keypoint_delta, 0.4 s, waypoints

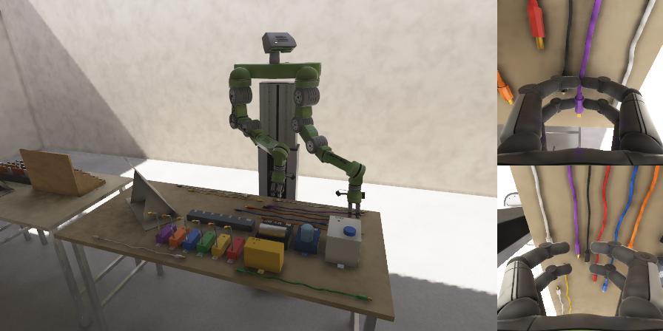R 135 742 1377, -6 100 2, -30 0 -95, 26, tips 18 -21 131, 18 21 130, -18 21 130, -18 -21 130. L 514 805 1251, 6 100 -2, 31 0 95, 0, tips 19 8 130, 18 -7 130, -18 -13 130, -18 12 129. Base. Camera 827, -1 38 93, 100 3 0

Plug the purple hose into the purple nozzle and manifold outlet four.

R495503501502500505499500497t500499500i500500500m500500500r500500500 L534499490500500498500500498t500482485i500528478m500527480r500474480 B500500500
